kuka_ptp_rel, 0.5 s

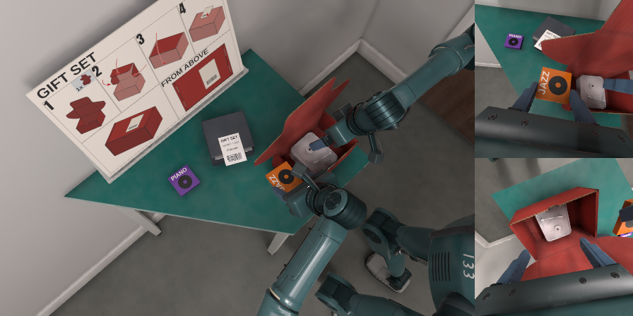R joints 94 33 -83 111 -101 90 -88, 463 -78 145, 31 7 -95, 23 96 15, 97. L joints 80 37 -71 124 -125 94 -116, 467 86 154, 58 -12 -80, -27 -96 -5, 61. Torso joints 305. Base. Camera 398 347 1045, 21 -25 -94, -78 -63 -1

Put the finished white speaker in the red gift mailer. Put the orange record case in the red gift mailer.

R: PTP_REL {A1 -6.32, A2 25.14, A3 13.97, A4 0.06, A5 20.57, A6 -9.77, A7 2.11}
L: PTP_REL {A1 -1.15, A2 -18.34, A3 -7.38, A4 -10.25, A5 -9.95, A6 -2.10, A7 8.40}
L: GRIP(51.7)
